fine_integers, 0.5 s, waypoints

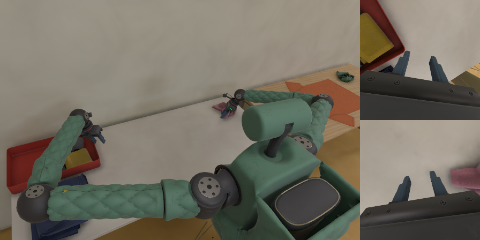R 758 -426 896, 19 39 -90, 73 -67 -13, 44. L 738 479 1010, 1 -34 -94, -60 -75 27, 46. Base. Camera -257 600 1990, 64 -41 -65, -48 -88 9
75841,-42559,89630,-25799,-10981,-4915,4447,73780,47936,101004,26628,-8921,1761,4590,0,0,0

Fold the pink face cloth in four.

79061,-44892,88255,-30058,-5314,-2342,3936,71330,36158,100135,21631,-13729,5536,4590,1,-2,1
